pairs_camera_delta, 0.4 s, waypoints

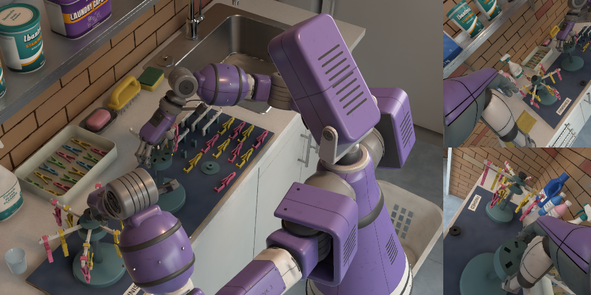R -173 25 1877, -1 73 68, -76 44 -48, 67, tips 15 6 125, 24 88 126, 6 88 125, -10 40 65. L -205 156 1340, -1 73 68, 62 54 -57, 90, tips 15 6 124, 23 -99 125, 6 -99 125, -10 -40 66. Base. Camera 1477, 1 -73 -68

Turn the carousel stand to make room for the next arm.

R: position x=+0 y=-5 z=-5 rotation rx=-0.1 ry=+3.7 rz=+4.2 grip=-17 thumb thumb_x=+3 thumb_y=+48 thumb_z=-12 index index_x=-2 index_y=-24 index_z=-3 middle middle_x=-1 middle_y=-25 middle_z=-6 ring ring_x=+0 ring_y=+0 ring_z=-4 | L: position x=+0 y=+0 z=+0 grip=+1 thumb thumb_x=+0 thumb_y=+0 thumb_z=+0 index index_x=+0 index_y=+0 index_z=+0 middle middle_x=+0 middle_y=+0 middle_z=+1 ring ring_x=+0 ring_y=+0 ring_z=+0 | base forward=+0 left=+0 turn_left=+0.0
